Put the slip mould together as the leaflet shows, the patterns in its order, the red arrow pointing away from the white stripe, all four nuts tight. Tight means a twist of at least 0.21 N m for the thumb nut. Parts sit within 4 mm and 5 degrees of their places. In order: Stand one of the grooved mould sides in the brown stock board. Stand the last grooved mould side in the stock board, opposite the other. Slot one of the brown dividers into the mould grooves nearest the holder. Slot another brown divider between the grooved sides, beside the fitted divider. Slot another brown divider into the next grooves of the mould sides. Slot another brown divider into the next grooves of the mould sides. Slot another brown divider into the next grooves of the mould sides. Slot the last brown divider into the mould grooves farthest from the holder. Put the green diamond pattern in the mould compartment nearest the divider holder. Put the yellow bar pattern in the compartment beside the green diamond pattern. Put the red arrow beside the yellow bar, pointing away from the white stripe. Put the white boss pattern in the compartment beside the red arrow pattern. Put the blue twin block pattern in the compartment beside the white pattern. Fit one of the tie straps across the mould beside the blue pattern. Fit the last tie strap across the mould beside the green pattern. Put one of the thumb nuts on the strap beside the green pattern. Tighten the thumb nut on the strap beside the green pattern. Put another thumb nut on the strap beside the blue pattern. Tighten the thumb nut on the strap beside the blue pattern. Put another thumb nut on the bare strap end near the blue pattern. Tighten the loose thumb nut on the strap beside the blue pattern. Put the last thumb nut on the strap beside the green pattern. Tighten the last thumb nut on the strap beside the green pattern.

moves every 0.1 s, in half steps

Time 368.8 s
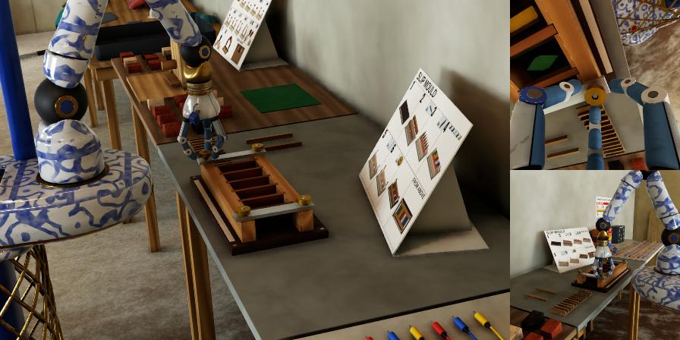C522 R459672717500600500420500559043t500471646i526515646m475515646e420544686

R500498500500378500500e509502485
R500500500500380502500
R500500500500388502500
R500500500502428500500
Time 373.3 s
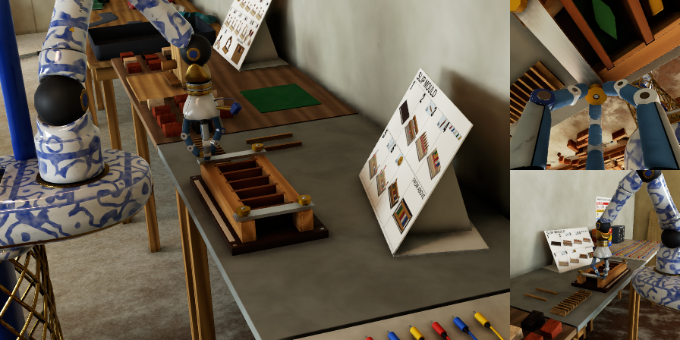C522 R458672718500600500423500436022t500482645i518509646m484509646e402551715

Rt500515493
Rt500512495i483490491m514491492
Rt500504499i494496498m505497498
R500498500500496500500t500499500i501500500m500501500
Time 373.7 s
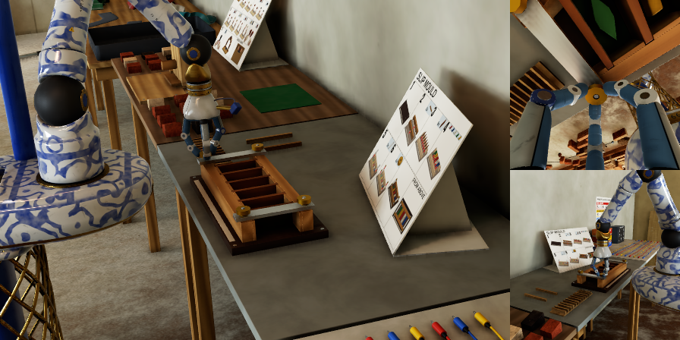C522 R458672718500600500423500436024t500481646i519510646m483510646e402551716

R500498500500488500500t500499500i501500500m499501500
R500500500500474500500t500498499i501500499
R500500498500438500500t500498499i501500499m499501499
R500500498500400500500t500494500i505502500m494503500
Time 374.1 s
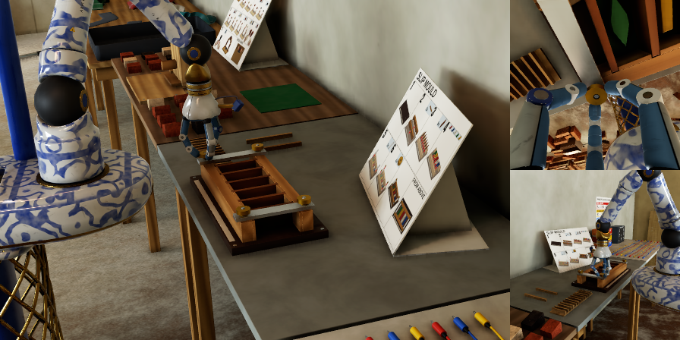C522 R458672718500600500448500415029t500478645i521511646m481511646e403550713

R500500500500380500500t500493501i506504500m492505500e519486469
R500500500500376500500t500494501
R500498500500378500500i501502501m497502501
R500498498500378500500
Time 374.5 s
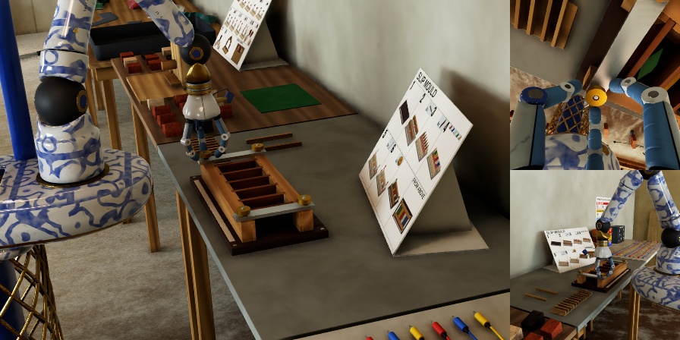C522 R459672718500600500534500406043t500472646i526515647m474515647e407547706

R500500498500378500500t500499500
R500500500500376502500
R500500500500376502500
R500498500502378502500
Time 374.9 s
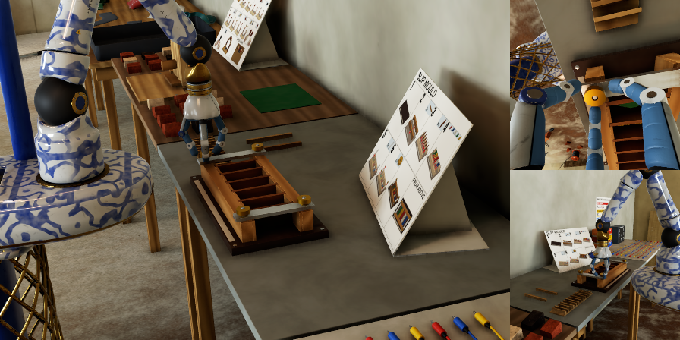C522 R459672718500600500595500469043t500471646i525515647m474515647e411545700

R500498498502378500500
R500500498500378500500e511498482
R500500500500378500500
R500500500500378500500
